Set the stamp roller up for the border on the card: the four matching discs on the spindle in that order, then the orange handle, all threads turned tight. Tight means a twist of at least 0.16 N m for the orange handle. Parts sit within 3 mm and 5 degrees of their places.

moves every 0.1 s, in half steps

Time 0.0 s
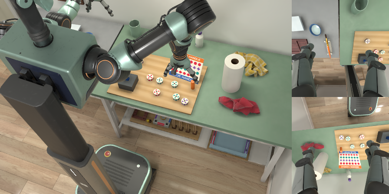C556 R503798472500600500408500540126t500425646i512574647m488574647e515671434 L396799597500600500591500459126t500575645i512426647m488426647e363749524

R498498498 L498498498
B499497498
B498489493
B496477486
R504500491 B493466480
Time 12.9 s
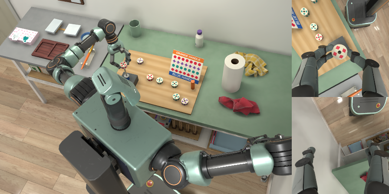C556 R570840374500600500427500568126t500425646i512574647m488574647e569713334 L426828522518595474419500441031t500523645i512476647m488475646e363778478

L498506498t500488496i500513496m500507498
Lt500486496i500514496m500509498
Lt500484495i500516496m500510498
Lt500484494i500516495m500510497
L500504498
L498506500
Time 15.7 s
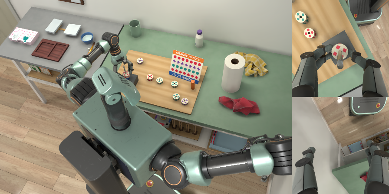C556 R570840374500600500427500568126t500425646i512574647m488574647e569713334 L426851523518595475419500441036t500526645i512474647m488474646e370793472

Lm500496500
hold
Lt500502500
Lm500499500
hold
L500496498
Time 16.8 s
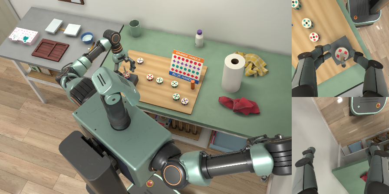C556 R570840374500600500427500568126t500425646i512574647m488574647e569713334 L431845521518595475419500441046t500532645i512469647m488469646e369792473

L580500460
L591514456498498498500
L599518454
L601520454
L600520456
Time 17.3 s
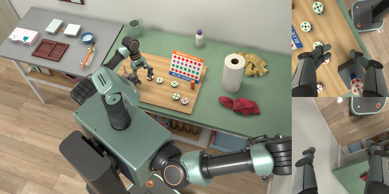C556 R570840374500600500427500568126t500425646i512574647m488574647e569713334 L456850509519595474420500440047t500532645i512469647m488469646e390809467

L598520457
L600518456
L600516456500500498500
L598516459
L594518459
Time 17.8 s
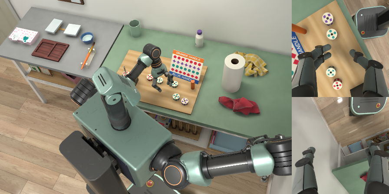C556 R570840374500600500427500568126t500425646i512574647m488574647e569713334 L480855499519595474420500440047t500532645i512469647m488469646e417818457

L582518462500502500500
L559520470
L533524483500500498500
L511520494
L500512498
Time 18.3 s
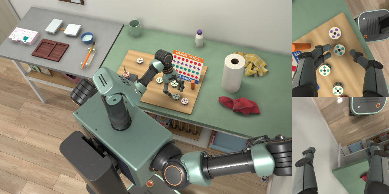C556 R570841373500600500427500568126t500425646i512574647m488574647e569713334 L495860493519594473419500441047t500532645i512469647m488469646e430818451

L498504500
hold
hold
hold
L496514501
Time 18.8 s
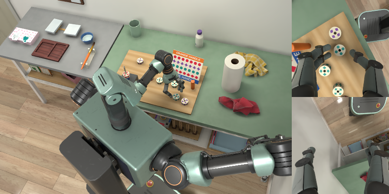C556 R570841373500600500427500568126t500425646i512574647m488574647e569713334 L495861493520594473419500441047t500532645i512469647m488469646e430818450

L496530501
L498538500
L498536500
L498528498500500500500
L498518498
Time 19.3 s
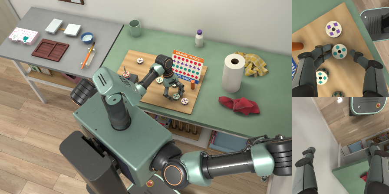C556 R570841374500600500427500568126t500425646i512574647m488574647e569713334 L494870493519594473419500441047t500532645i512469647m488469646e430819450

L500508498
Lm500500501
Lm500499501
hold
Lt500496500i500505500m500503501
Lt500488500i500512500m500511501
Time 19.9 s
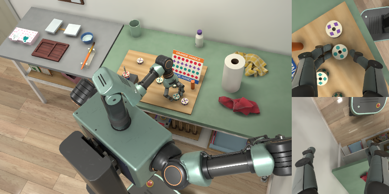C556 R570840373500600500427500568126t500425646i512574647m488574647e569713334 L495871493520594474419501441043t500530645i512471647m488470646e430819450

Li500512499
Lt500496500i500501500m500505500
Lt500497498i500504498m500505498
Lt500491496i500510497m500509497
Lt500485494i500515495m500514495
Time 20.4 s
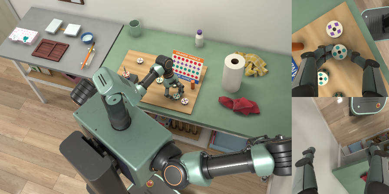C556 R570841373500600500427500568126t500425646i512574647m488574647e569713334 L495871493520594474419501441032t500524645i512475647m488473646e430819450

Lm500513497
L496498499t500485495i500515496m500513497
L492484500
L486466503t500488497i500512497m500510498
L466450513500498500500t500490497i500510497m500507498
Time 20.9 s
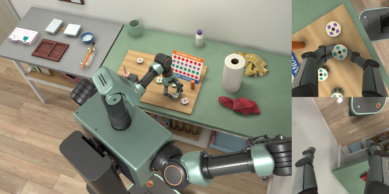C556 R570841374500600500427500568126t500425646i512574647m488574647e569713334 L494868493520594473419500441030t500523645i512476646m488475646e429819450

L443442521500496500500
L426444529498496500500t500489496m500508498
L417446532498496500500t500487496i500512497m500509498
L413446535500496500500t500485495i500513496m500511497
L415446533500496500500t500487496i500512497m500509498
